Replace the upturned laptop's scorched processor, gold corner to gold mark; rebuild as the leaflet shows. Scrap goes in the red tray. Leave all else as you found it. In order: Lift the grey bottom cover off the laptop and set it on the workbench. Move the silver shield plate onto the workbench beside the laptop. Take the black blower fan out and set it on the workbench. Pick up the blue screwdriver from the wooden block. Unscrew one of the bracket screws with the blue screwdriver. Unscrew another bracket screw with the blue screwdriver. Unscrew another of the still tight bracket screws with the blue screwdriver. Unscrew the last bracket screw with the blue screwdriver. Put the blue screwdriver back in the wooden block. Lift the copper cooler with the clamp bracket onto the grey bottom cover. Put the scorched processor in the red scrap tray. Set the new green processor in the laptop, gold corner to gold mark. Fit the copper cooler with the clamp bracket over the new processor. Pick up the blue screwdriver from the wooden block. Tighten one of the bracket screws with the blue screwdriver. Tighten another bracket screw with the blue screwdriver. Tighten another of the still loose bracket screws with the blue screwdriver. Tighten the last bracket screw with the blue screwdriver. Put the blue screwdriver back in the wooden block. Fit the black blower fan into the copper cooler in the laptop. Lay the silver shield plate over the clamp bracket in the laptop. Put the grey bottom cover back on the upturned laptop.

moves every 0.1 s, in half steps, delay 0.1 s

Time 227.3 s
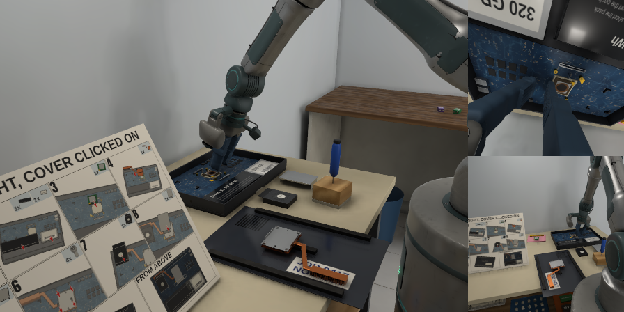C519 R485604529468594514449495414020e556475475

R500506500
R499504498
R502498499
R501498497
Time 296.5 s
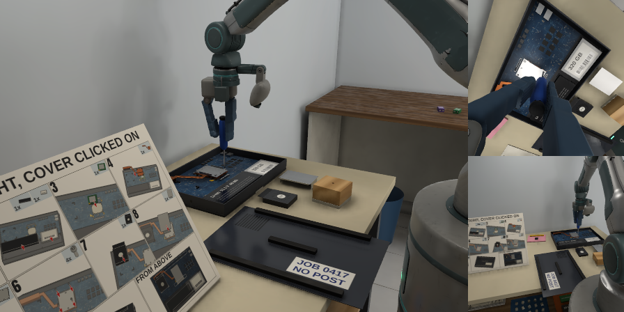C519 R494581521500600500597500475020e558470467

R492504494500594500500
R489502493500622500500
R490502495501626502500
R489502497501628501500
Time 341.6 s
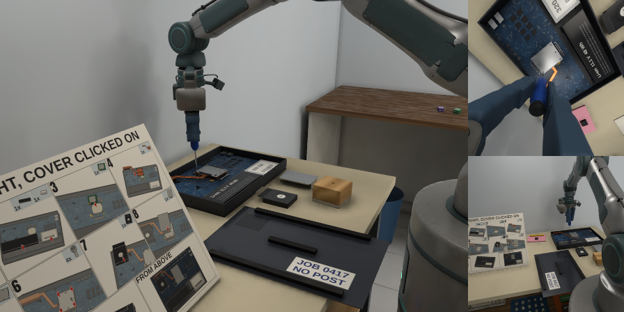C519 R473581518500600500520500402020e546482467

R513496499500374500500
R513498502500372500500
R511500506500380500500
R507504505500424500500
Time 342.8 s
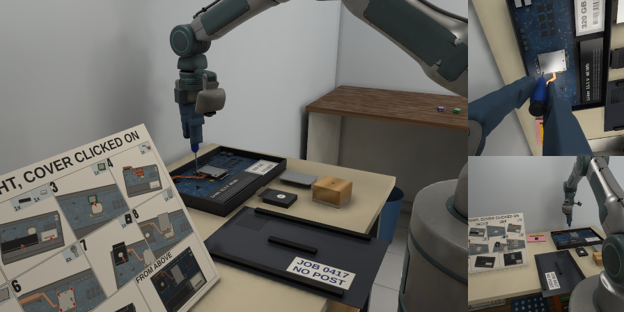C519 R473582518500600500543500410020e546482467

R491502504501628502500
R494502508500628502500
R494502509500628502500
R496502511501628502500
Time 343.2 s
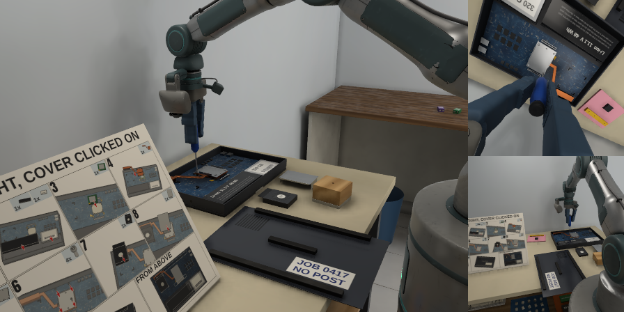C519 R471582519501600500459501409020e544485468

R500502510501628502500
R504502511502628501500
R505502512502628501500
R508502508502628501500
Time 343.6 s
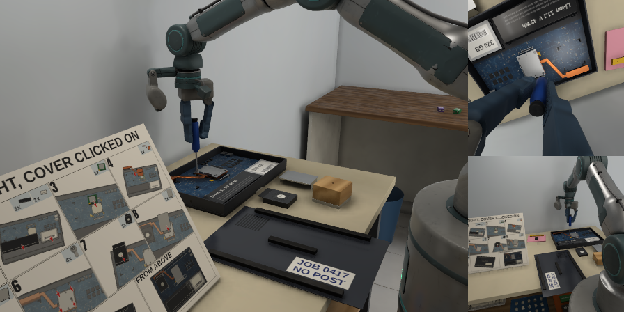C519 R471582521500600500403500474020e544486469

R510502508502628500500
R511502506502628500500
R512502504500628500500
R513502501502628499500
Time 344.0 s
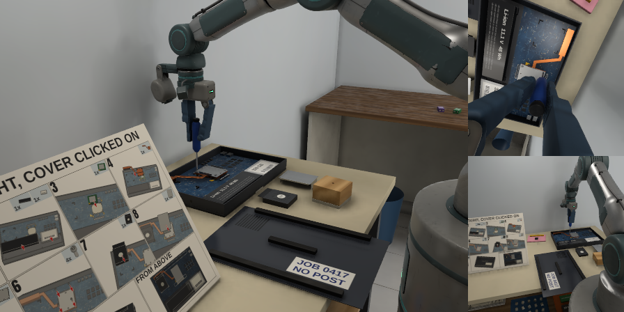C519 R472582523500600500418500558020e545486470

R513502498501628499500
R513502494501628498500
R513500493502620501500
R508494495500580500500
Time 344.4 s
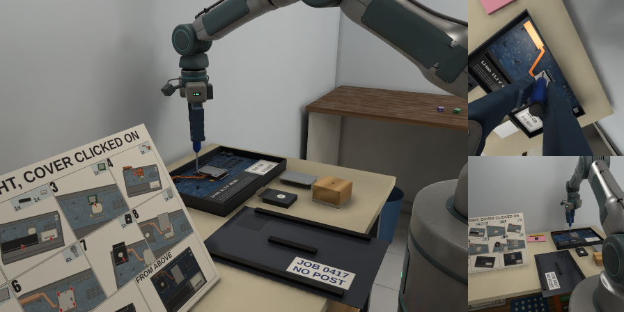C519 R474582523500600500492500600020e546485470

R504488498500534500500
R501486498
hold
hold
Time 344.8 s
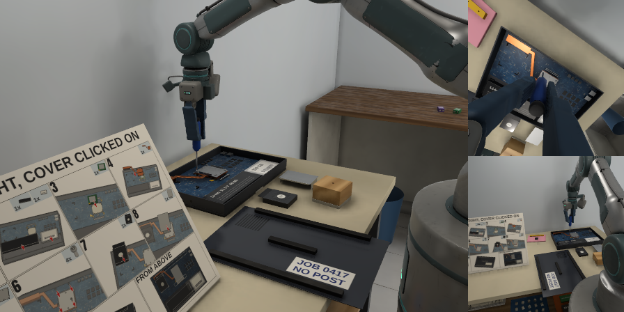C519 R475581523500600500527500596020e547483469

hold
R499498502500452500500
R495498504498402501500
R490498504498374500500
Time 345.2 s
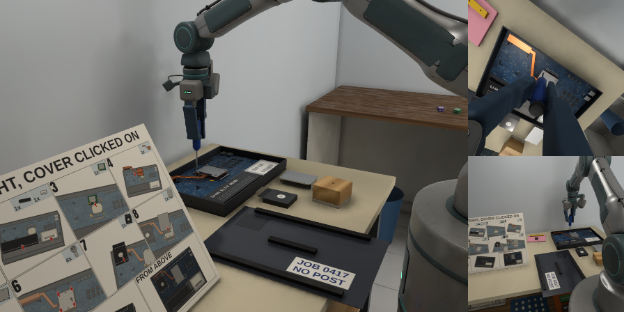C519 R475581523500600500517500599020e547483469

R490498502500374502500
R490496497501374502500
R491496495501374503500
R491498492499374502500
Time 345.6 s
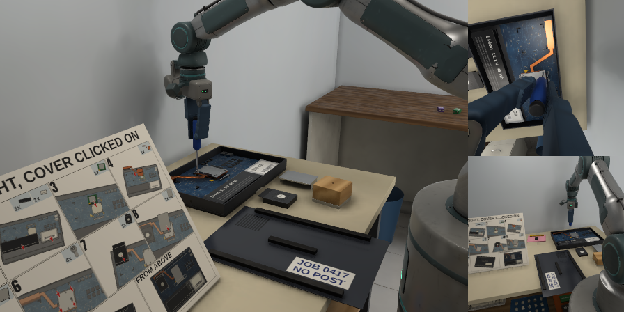C519 R473581524500600500435500576020e546485470

R493498490498374501500
R494498487500374500500
R495496487500374502500
R498498486500374500500
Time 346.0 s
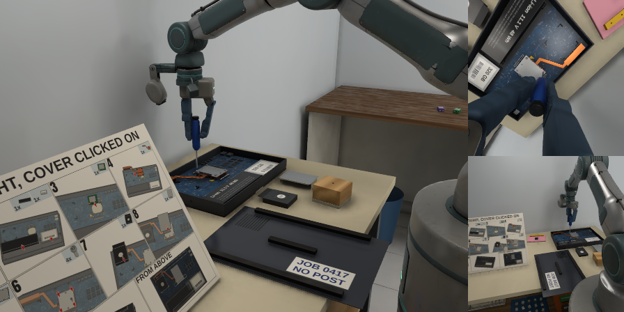C519 R471581522500600500400500499020e545486469

R503498486500372500500
R506498487500372500500
R507496488499374502500
R510496490498374501500
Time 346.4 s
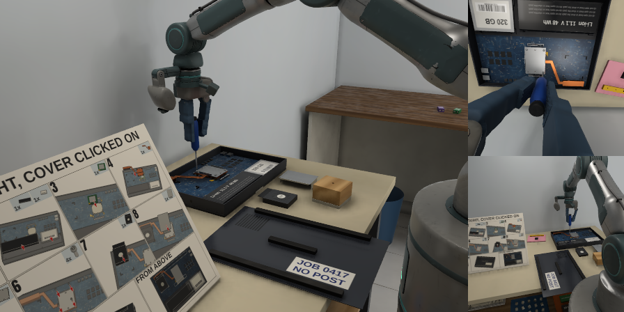C519 R471581520500600500437500422020e545484468

R511496490500374500500
R513496495500372500500
R514496496500372500500
R515498499500374500500
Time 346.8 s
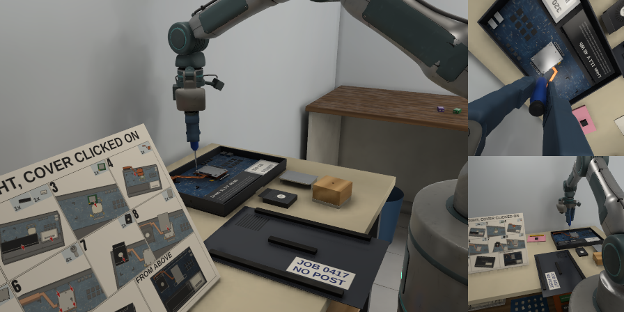C519 R473581518500600500520500402020e546482467

R513496501500374500500
R513498502500374500500
R511500504500382500500
R508504502501424502500
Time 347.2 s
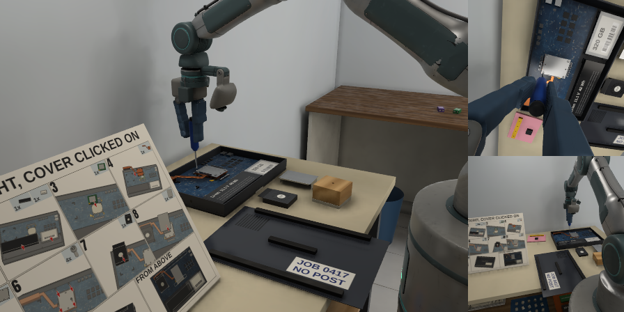C519 R475581519500600500588499453020e547481467

R502506499501478502500
R497506496500546500500
R495504493500594500500
R492502492500620500500
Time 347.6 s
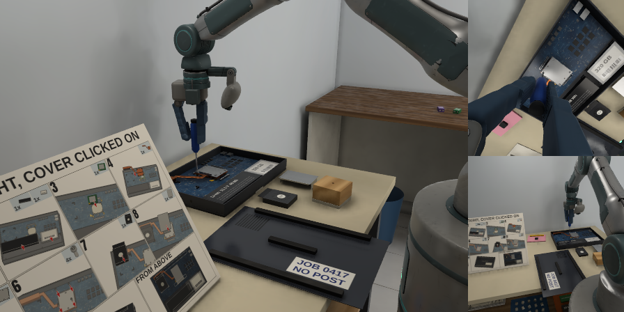C519 R476582519500600500596500473020e547481468

R490502494500626500500
R487502497500628500500
R490502500500628500500
R490502502501628503500
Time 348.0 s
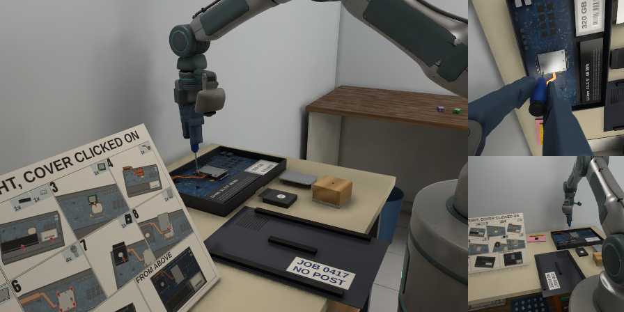C519 R473582518501600500544500410020e545483467

R493502504501628502500
R494502508500628502500
R494502509500628500500
R496502511500628500500
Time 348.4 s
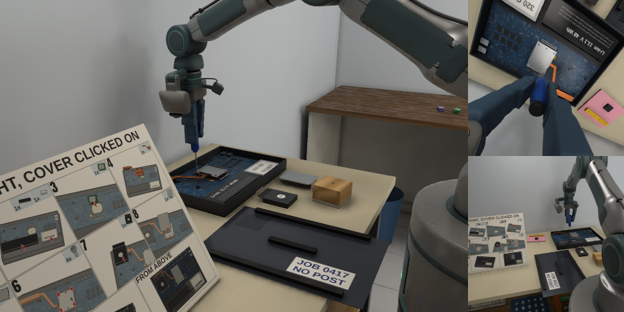C519 R471582519500600500459500409020e544485468

R500502510501628502500
R504502511502628501500
R506502510502628501500
R508502508502628501500
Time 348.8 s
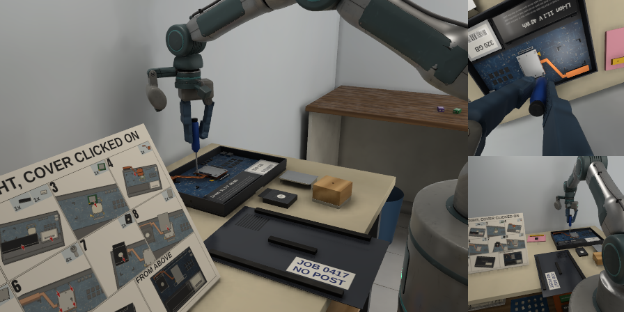C519 R471582522500600500403500474020e544487469

R510502506502628500500
R511502506502628500500
R512502504499628498500
R513502501502628499500
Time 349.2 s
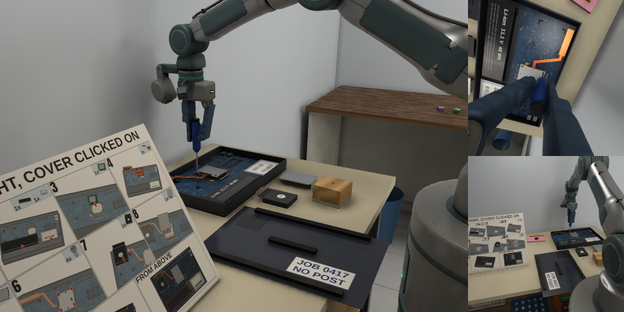C519 R472582523500600500418500558020e545486470

R514502496501628499500
R513502494501628498500
R512500493500620500500
R508494495500580500500
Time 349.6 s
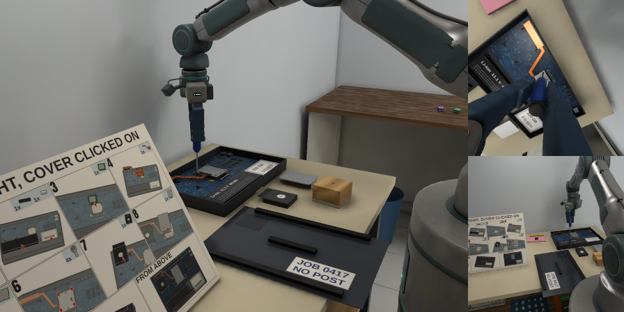C519 R475582523500600500492500600020e546484470

R503488496500534500500
R501486498
hold
hold
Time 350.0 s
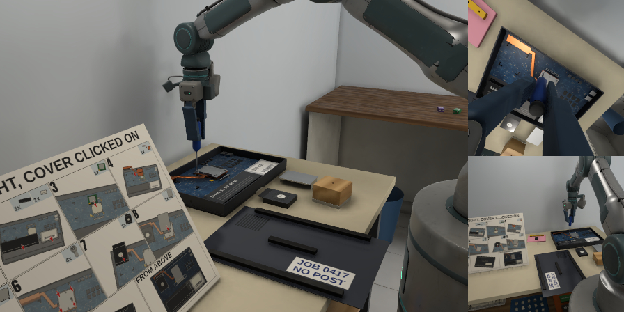C519 R475581523500600500527500596020e547483469

hold
R498498501500452500500
R495498504500402500500
R491498504500374500500
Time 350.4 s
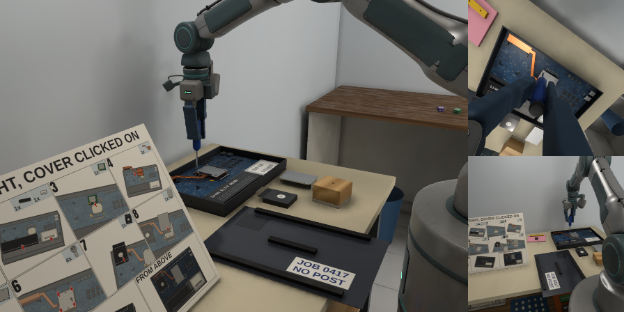C519 R475581523500600500518500598020e547483469

R490496502500374502500
R490496497499374502500
R491496495499374502500
R491498492499374502500
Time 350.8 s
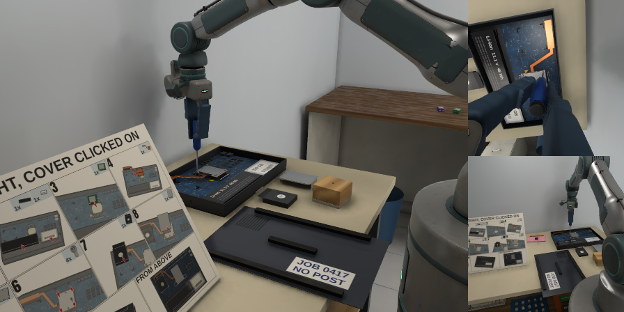C519 R473581524500600500436500577020e546485470

R493498490498374501500
R494498487501374502500
R495496487500372502500
R498496486500372502500
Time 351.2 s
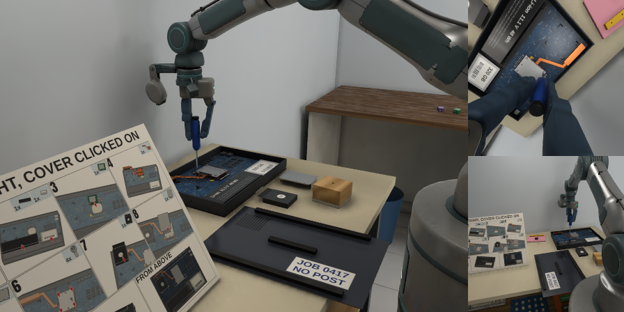C519 R471581522500600500400500500020e545486469

R503498486500374500500
R506498487500374500500
R507496488500374500500
R510496490500372500500
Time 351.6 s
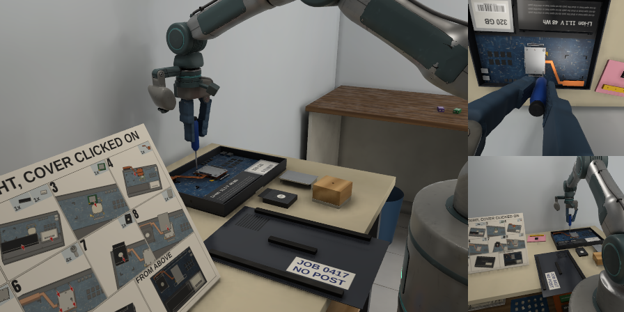C519 R471581520500600500437500422020e545484468

R511496490500372500500
R513496493500374500500
R514498496500374500500
R515498499500374500500
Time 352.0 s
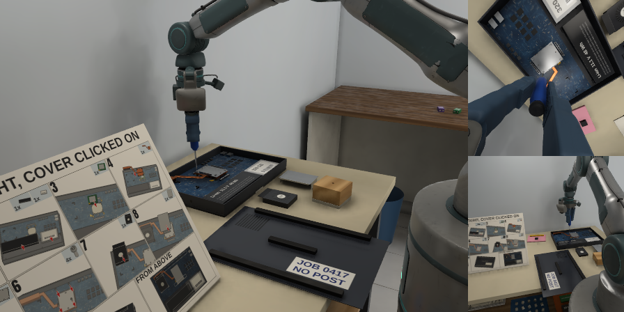C519 R473581518500600500520500402020e546482467

R514496502500372500500
R512498504500374500500
R511500507500382500500
R508500502500422500500
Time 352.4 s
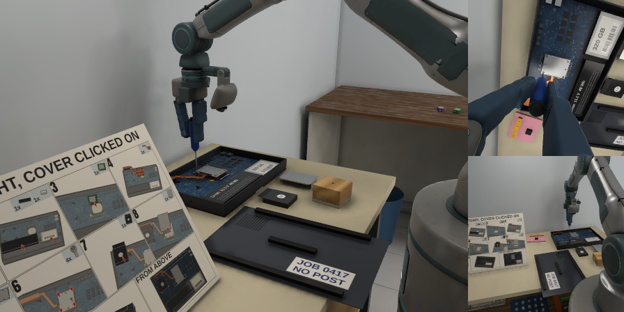C519 R475581519500600500588500453020e547481467

R504498499500466500500
hold
hold
hold
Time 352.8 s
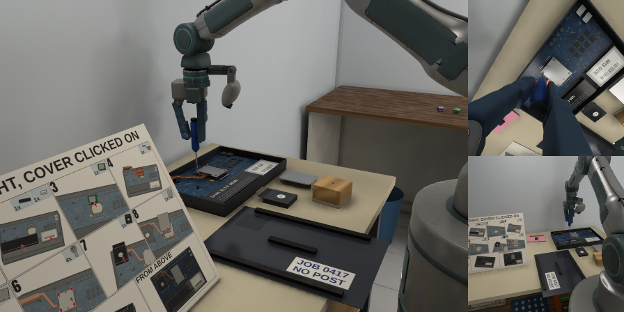C519 R476581519500600500599500486020e547481468

R502502500500502502500
R502506498500510502500
R499506496500550500500
R495504493500594500500
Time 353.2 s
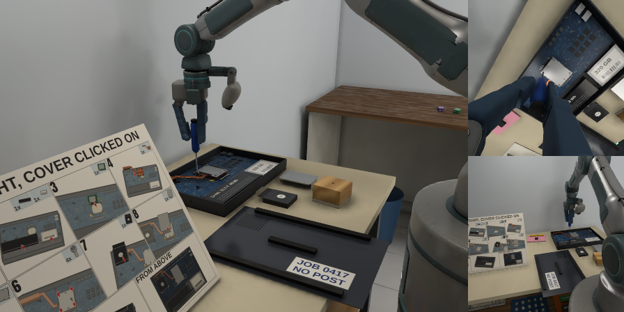C519 R476582519500600500598500481020e547481468

R492502492500622500500
R490502494500628500500
R489502499500628500500
R489502501499628502500
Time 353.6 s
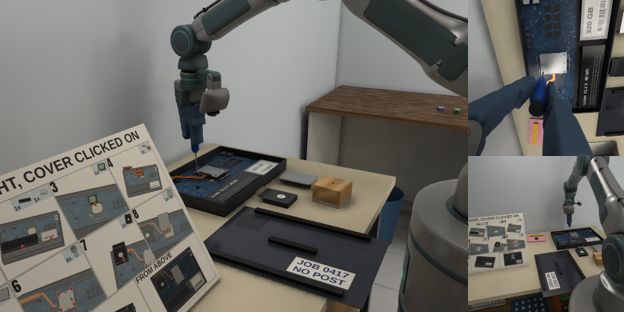C519 R474582518500600500553500415020e546482467

R491502505499628502500
R492502506500628502500
R494502508500626500500
R495502507502622500500
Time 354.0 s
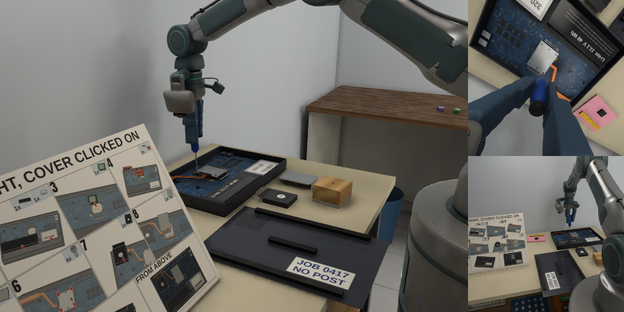C519 R472582519500600499469500405020e545484468

R499502507503596501500
R501502504501566502500
R501502504501548501500
R502502504500544500500
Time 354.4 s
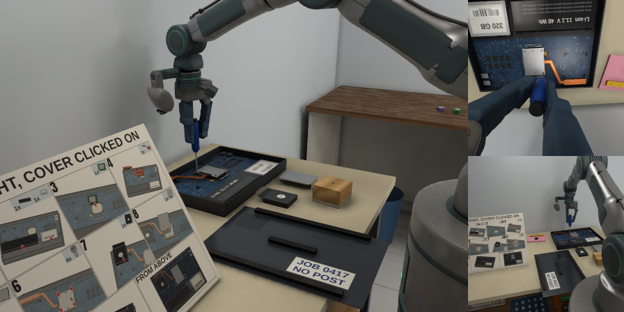C519 R471582520500600500421500439020e544486469

R502502504500544500500
R502502504500544500500
R503502504502544501500
R503502503502544501500
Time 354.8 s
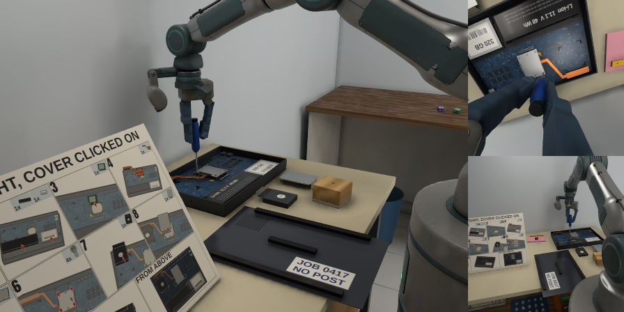C519 R471582521500600499407500464020e544487469

R501498498500488500500
R501498496
R501498496500478500500
hold
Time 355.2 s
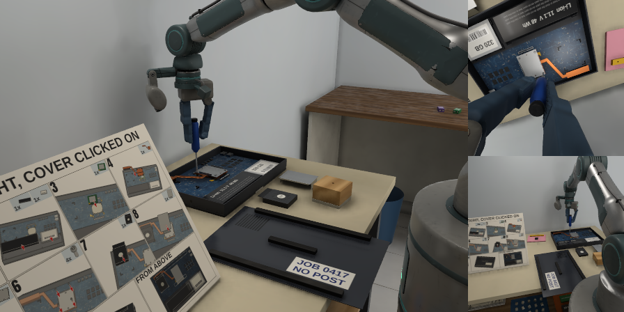C519 R471582521501600499407500463020e544487469

hold
R503500503500548500500
R506504507502590501500
R505504506502576501500
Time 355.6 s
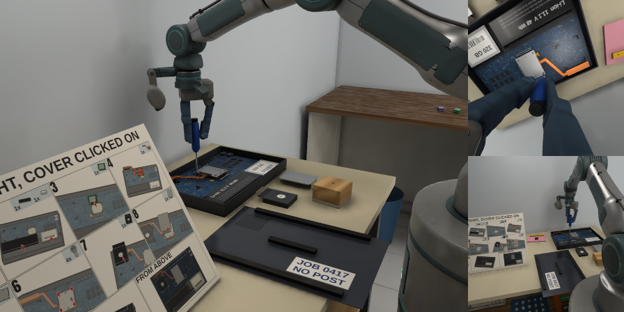C519 R471582522500600499402500481020e544487469

R504504502502534500500
R502504500
hold
hold
